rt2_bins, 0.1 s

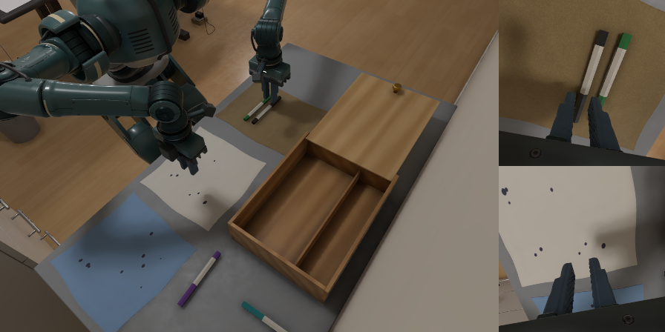R 471 -263 112, 0 1 -100, 100 0 0, 19. L 455 97 56, 1 1 -100, -100 -2 -1, 17. Base. Camera 897 -526 739, -40 44 -80, 80 60 -6

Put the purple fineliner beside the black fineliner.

0 128 128 128 128 128 128 210 133 140 137 127 126 141 215 128 128 128
